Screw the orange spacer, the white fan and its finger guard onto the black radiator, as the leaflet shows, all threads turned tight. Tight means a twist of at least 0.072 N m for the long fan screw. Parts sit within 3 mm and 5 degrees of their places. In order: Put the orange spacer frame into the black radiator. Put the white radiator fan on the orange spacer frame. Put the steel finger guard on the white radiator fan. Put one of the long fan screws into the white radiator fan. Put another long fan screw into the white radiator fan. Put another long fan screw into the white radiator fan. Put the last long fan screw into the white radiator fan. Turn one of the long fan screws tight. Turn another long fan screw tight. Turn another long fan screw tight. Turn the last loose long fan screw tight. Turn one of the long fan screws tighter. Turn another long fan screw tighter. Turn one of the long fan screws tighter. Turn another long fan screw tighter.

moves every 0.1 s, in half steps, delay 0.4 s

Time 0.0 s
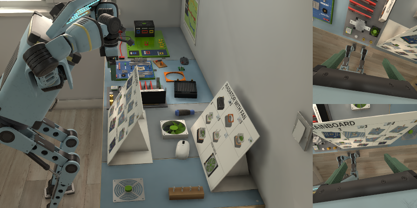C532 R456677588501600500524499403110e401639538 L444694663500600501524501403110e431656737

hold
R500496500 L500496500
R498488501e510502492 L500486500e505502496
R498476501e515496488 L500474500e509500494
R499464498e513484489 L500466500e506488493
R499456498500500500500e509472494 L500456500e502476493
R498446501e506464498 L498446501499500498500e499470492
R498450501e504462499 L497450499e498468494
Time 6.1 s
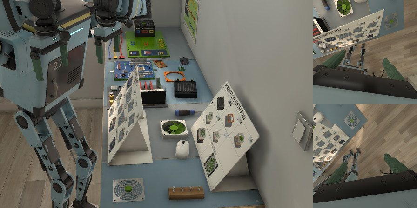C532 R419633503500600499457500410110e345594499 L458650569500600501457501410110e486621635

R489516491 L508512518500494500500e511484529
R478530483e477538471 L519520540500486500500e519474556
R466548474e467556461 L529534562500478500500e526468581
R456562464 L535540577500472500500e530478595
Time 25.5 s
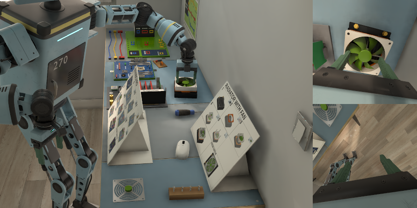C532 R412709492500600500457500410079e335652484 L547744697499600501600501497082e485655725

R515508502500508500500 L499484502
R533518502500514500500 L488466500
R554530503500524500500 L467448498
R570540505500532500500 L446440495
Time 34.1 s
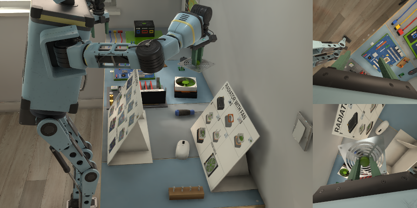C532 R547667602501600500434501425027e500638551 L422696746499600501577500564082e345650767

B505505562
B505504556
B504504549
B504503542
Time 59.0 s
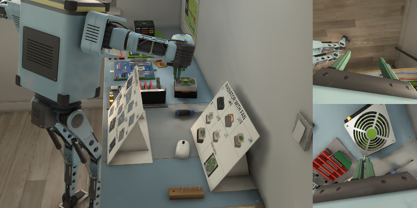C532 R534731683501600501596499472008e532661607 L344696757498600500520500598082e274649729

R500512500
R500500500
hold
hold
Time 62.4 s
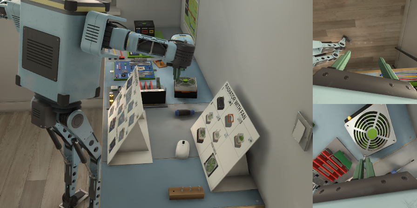C532 R533731683501600501596499472008e532661607 L344696757498600500520500598082e274649729

R501500498
hold
hold
hold
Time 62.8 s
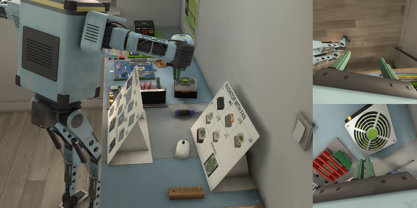C532 R533731684501600501596499472008e532661607 L344697757498600500520500598082e274649729

hold
R500498500
R500496500
R503496499
R504500499
R504504499
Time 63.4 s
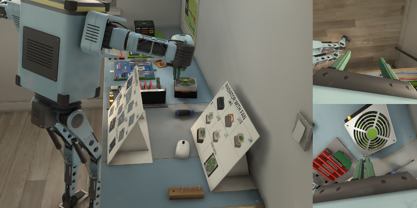C532 R533731683501600501596499472008e532661607 L344696757498600500520500598082e274649729

R500506500
R500508500
R500512500
R500500500
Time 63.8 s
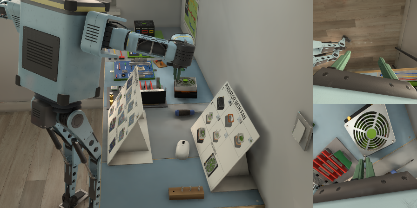C532 R534731683501600501596499472008e532661606 L344696757498600500520500598082e274649729

hold
hold
hold
hold
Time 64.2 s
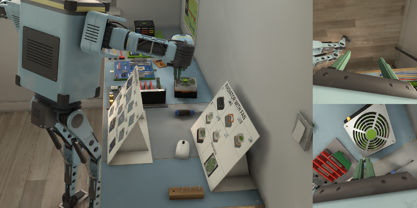C532 R534731684502600501596499472008e532661607 L344696757498600500520500598082e274649728

hold
R498494499
R498488499
R498490499
R498496499
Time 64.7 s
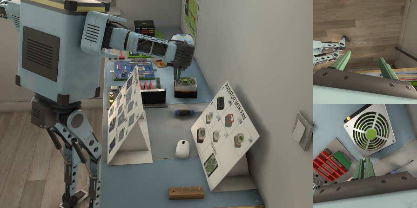C532 R534731683501600501596499472008e532661607 L344696757498600500520500598082e274649729

hold
hold
hold
hold
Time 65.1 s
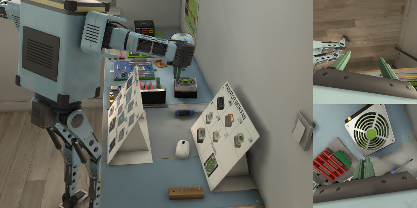C532 R533730683501600501596499472008e532660606 L344696757498600500520500598082e274649729

hold
R502500501511500498500
R502500501520500497500
R500504500523500495500
R500506500520500497500
R500504500513500498500
hold
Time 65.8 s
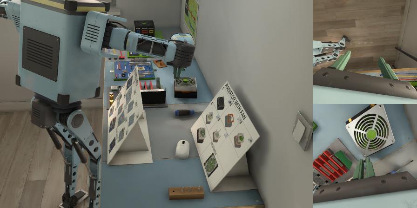C532 R534730683502600506596500472008e532660605 L344696757498600500520500598082e274649728

hold
hold
hold
hold
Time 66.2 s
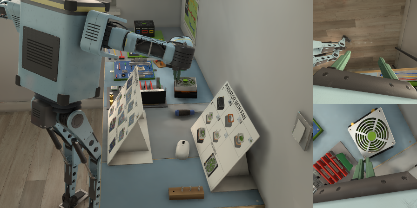C532 R533731683504598518596501472008e531659598 L344696757498600500520500598082e274649728

R499502502497498501500
R499504504495498502500
R499504502
R500504500
R500504500
R500504500
R500504500
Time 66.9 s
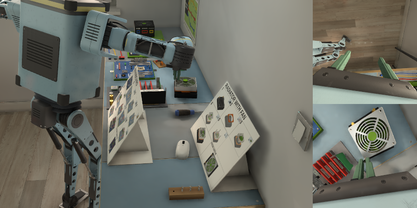C532 R533731684503599516596502473008e531660599 L344696757498600500520500598082e274649729

R500506500
R500508500
R500500500
hold
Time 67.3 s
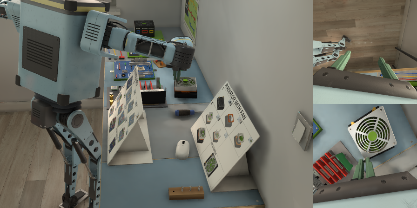C532 R533732684503599516596502473008e531660599 L344696757498600500520500598082e274649729

hold
hold
hold
hold
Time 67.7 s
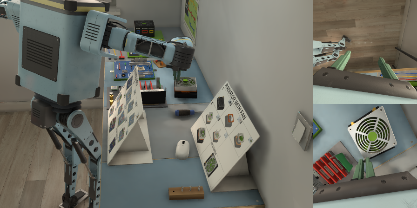C532 R533732684503599516596502473008e531660599 L344696757498600500520500598082e274649729

hold
R501500503
hold
R501500503
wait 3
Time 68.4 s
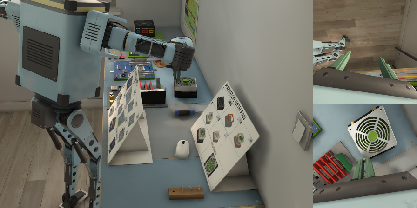C532 R533732684503599516596502473008e531660599 L344696757498600500520500598082e274649729

R502500501
hold
R501500503
hold
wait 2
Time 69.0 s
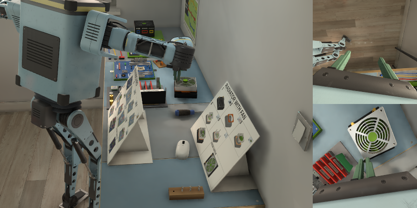C532 R534732684503599516596502473008e531660600 L344696757498600500520500598082e274649729

hold
R500502500
hold
R500504500
R500506500
R500508500
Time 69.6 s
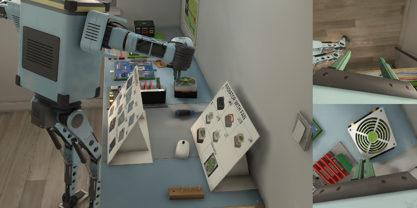C532 R534732685503599516596502473008e531660600 L344696757498600500520500598082e274649729

R500510500
R501512498
R501510498
R500510500
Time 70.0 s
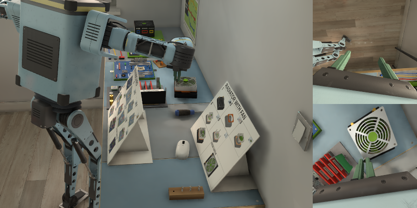C532 R534733685503599516596502473008e531661600 L344696757498600500520500598082e274649729

R500510500
R500510500
R500510500
R500510500
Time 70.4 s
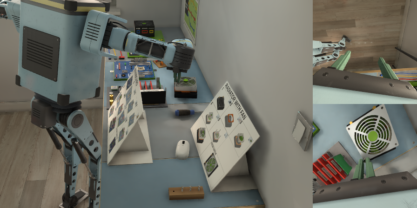C532 R534735684503599516596502473008e531661600 L344696757498600500520500598082e274649729

R498510499
R498510499
R500510500
R500510500
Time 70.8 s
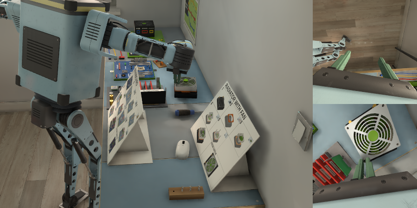C532 R534737684503599516596502473008e531662601 L344696757498600500520500598082e274649729

R500508500
hold
hold
hold
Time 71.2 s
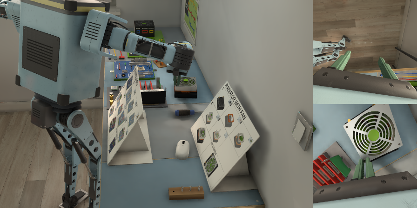C532 R534740684503599516596502473008e531663601 L344696757498600500520500598082e274649729

R500500500500502500512
hold
hold
hold
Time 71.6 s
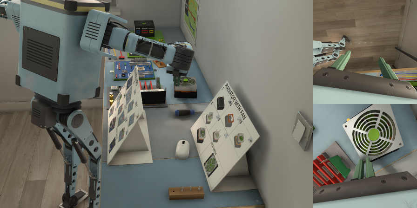C532 R534740684503599516596502473008e531663601 L344696757498600500520500598082e274649729

R500494500
R500486500
R502470494500504500500
R506456483496514501500
R508450473493522502500
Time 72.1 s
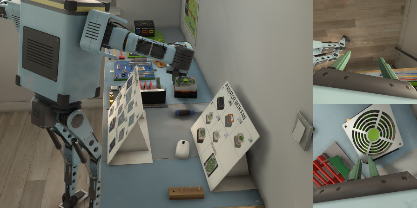C532 R534740684503599516596502472020e531663601 L344696757498600500520500598082e274649729

R510452465490528503500
R510454461490530505500
R510452461490532505500
R509456463490530505500
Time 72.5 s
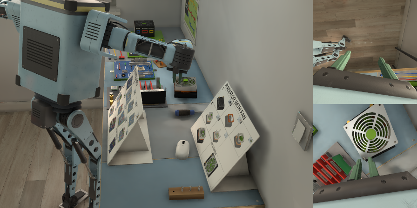C532 R534734683503599514595501468020e531661599 L344696757498600500520500598082e274649729

R507462469492526506500
R507470475494520504500
R504480482495514502500
R503490492497508501500
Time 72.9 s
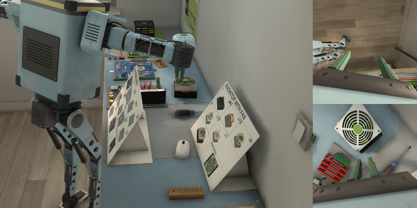C532 R537724674503600507585501447020e530656594 L344696757498600500520500598082e274649729

R501496498
hold
hold
hold
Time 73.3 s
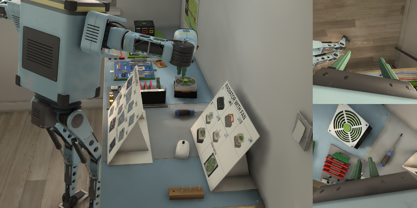C532 R538717669501600502575500434020e530654591 L344696757498600500520500598082e274649729

B499498494
B498495483
B496492470
B494489458
B492486448
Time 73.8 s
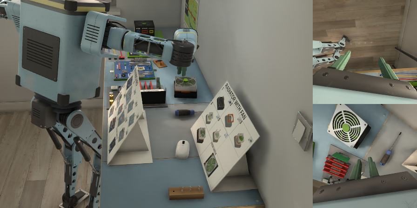C532 R538716668501600502574500433020e530654590 L344696757498600500520500598082e274649729

B491483440
B490482433
B489481428
B488480425
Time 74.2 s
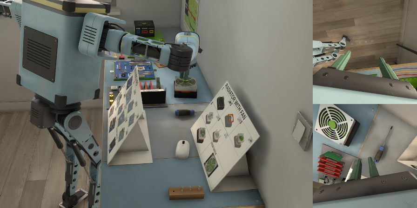C532 R541716653501600501569500427020e526654576 L355696758498600500528500596082e283649735

B488480424
B488480425
B489481429
B490482434
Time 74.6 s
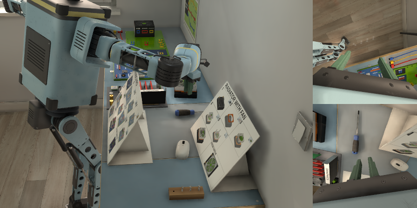C532 R543717616501600501553500415020e513654543 L382696755498600500546500589082e306649748

B491484441
B492487450
B494489460
B496492471
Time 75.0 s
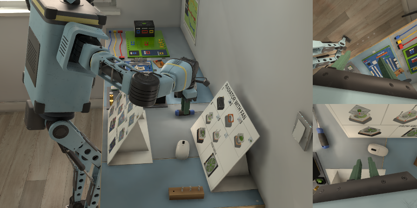C532 R535717574502600501532501405020e490654510 L410696746498600501565500576082e335649756

B498496484
hold
hold
hold
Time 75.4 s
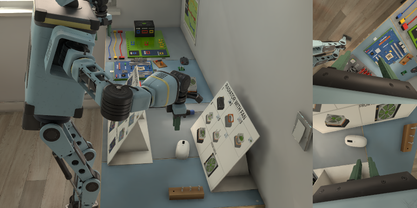C532 R525716546502600501517501401020e470654490 L428696736499600501576500565082e356649758

hold
hold
R502504489500502500500
R504510477500506500500
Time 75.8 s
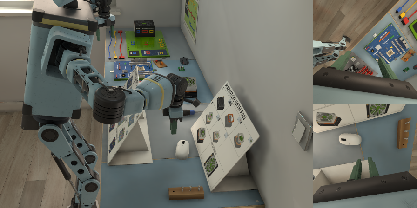C532 R522716542502600501514501401020e466654487 L431696734499600501578500562082e359649758

R506522457500514500500
R508532435500520500500
R511538419500522500500
R514542412500524500500
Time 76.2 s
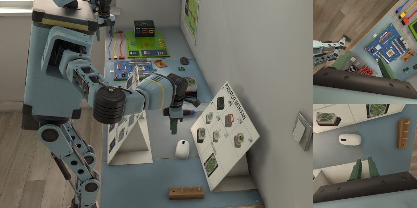C532 R522717542502600501514501401020e466654487 L431696734499600501578500562082e359649758

R513544410500526500500
R513544410500526500500
R515542409500526500500
R514542412500526500500
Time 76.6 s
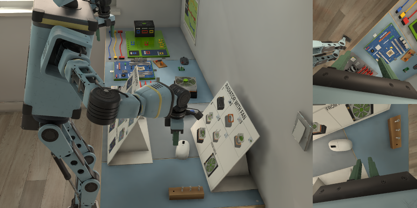C532 R525723528501600501500501400020e461653485 L431696734499600501578500562082e359649758

R512540419500524500500
R510536430499520498500
R507528457499512498500
R502520482
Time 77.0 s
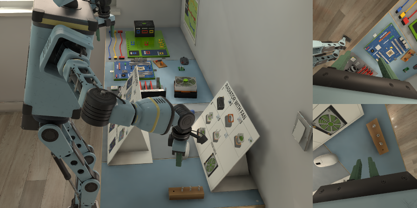C532 R528733509501600501481502402020e458653483 L431696734499600501578500562082e359649758

R500512496498502501500
R500508500
R500504500500500500500
hold
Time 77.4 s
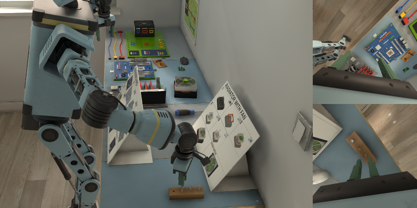C532 R530741494501600502467502406020e459655484 L431696734499600501578500562082e359649758

hold
hold
hold
R499504503497500499500
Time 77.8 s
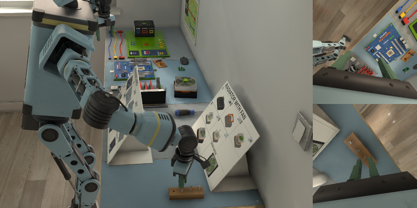C532 R531743494501600501466502406020e460656484 L431696734499600501578500562082e359649758

R499510503
R499514503497500499500
R500516500
R500510500
hold
